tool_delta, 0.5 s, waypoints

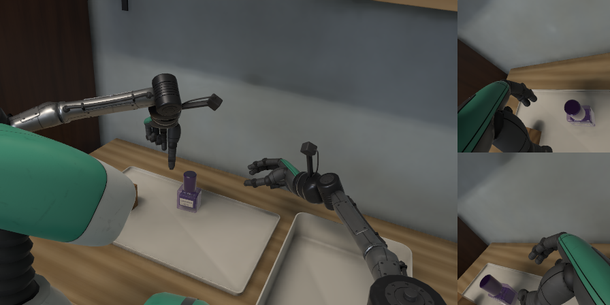R 103 496 785, -89 41 20, 22 0 97, 50, tips 15 15 124, 23 79 126, 7 79 126, -10 40 66, -22 39 60. L -106 450 782, 2 100 1, 25 0 -97, 74, tips 15 -2 124, 24 -91 126, 6 -92 126, -10 -40 66, -21 -39 59. Base. Camera 638, 4 48 87, 100 -9 0

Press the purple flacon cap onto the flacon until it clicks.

done
